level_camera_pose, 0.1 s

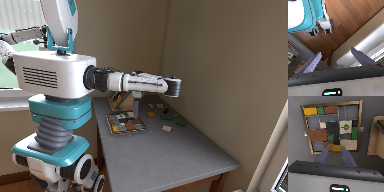R -16 484 948, 1 100 0, -15 0 99, 51. L -579 276 1019, 0 100 0, -97 0 24, 128. Base. Camera 548, 3 35 94, 100 -9 0
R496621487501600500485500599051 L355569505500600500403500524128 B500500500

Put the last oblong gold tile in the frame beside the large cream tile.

R486622493500600500470500595042
